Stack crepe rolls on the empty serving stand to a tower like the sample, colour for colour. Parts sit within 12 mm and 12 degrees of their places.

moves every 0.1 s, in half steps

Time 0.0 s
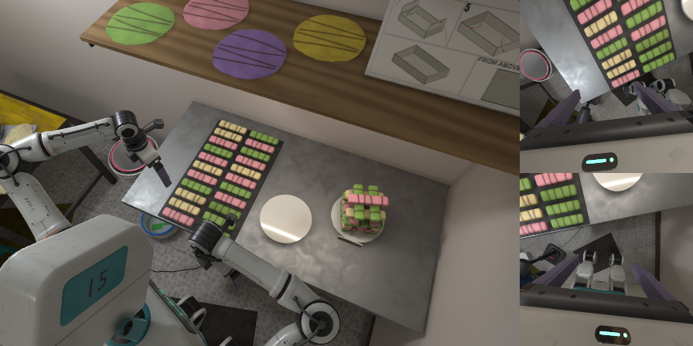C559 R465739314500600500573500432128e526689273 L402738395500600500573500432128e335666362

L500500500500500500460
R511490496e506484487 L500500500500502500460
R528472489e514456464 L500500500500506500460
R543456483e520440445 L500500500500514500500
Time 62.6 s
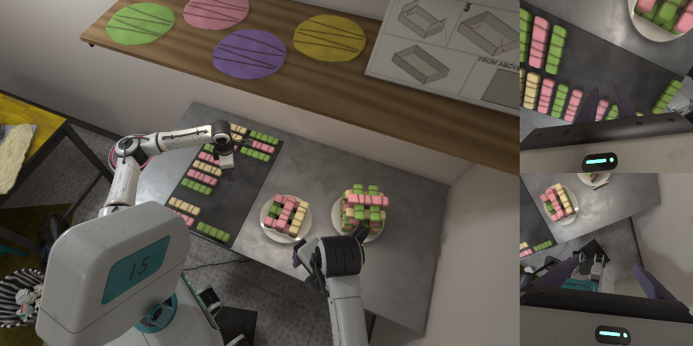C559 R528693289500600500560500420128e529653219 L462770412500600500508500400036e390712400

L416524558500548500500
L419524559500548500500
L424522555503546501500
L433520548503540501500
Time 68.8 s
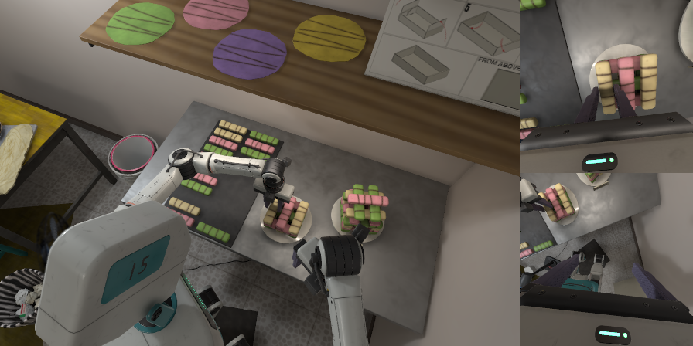C559 R528693289500600500560500420128e529653219 L505773376500600500592500460036e432718391

L471448518500508500500
L444458534501518502500
L424476544498532501500
L413492550498546501500
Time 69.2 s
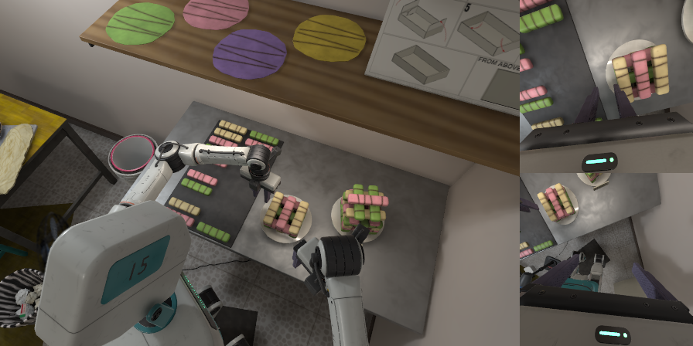C559 R528693289500600500560500420128e529653219 L492764384500600500582499443036e422715396

L412502551500552500500
L412506551501554502500
L411512549499554503500e407488512
L413516550498554501500
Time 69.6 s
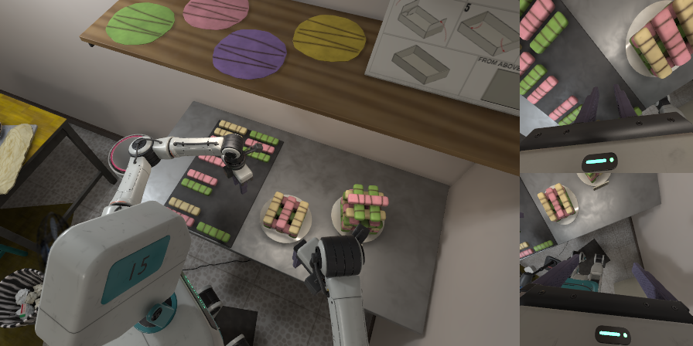C559 R528693289500600500560500420128e529653219 L474765394500600500557500418036e401713400

L415520549500554500500
L415522549501554502500
L413524550501554502500
L413524550500554500500
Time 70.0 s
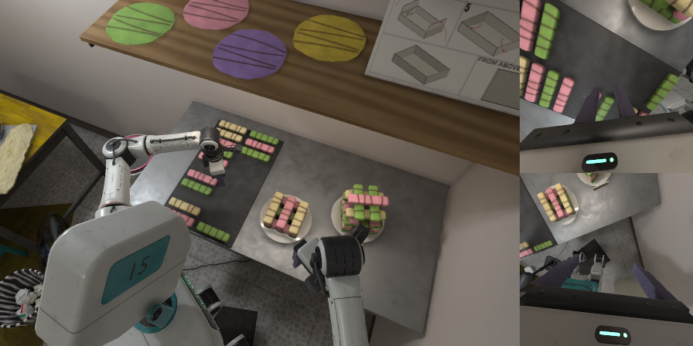C559 R528693289500600500560500420128e529653219 L453771406500600500514500401036e381711399

L418524550500554500500
L421522548501554502500
L431522540501554502500
L442520532500552500500
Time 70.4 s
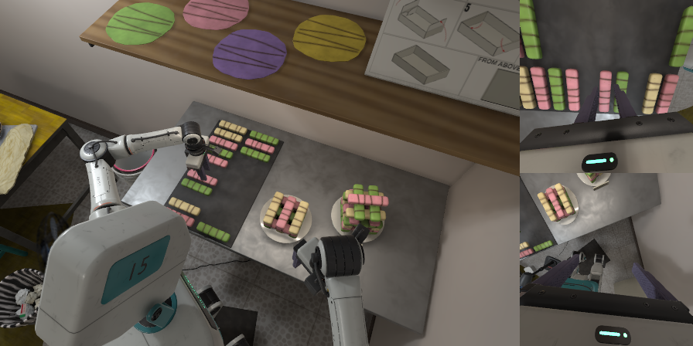C559 R527693289500600500560500420128e529653219 L436776416500600500473500404036e366708394

L461518524500538500500
L476516514500524500500
L488518507500512500500
L495518503
